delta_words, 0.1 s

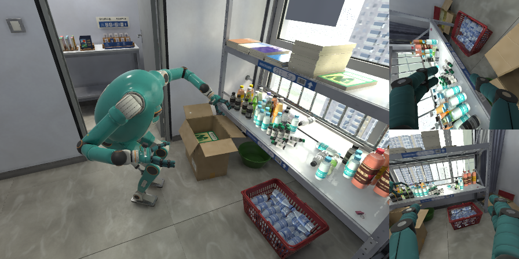R -109 668 809, 96 7 25, 25 8 -97, 126, tips 0 -75 146, 12 74 147, -12 74 147. L 250 736 1397, 70 55 -47, -44 84 32, 60, tips 0 39 145, 12 -38 146, -12 -38 147. Base. Camera 1459, 1 54 84, 100 -2 0

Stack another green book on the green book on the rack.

R right 0 L left 16 down 18 away 24 tipaway 1 ccw 4 tipleft 3 open 11t500508500i500492500m500492499 B500500500
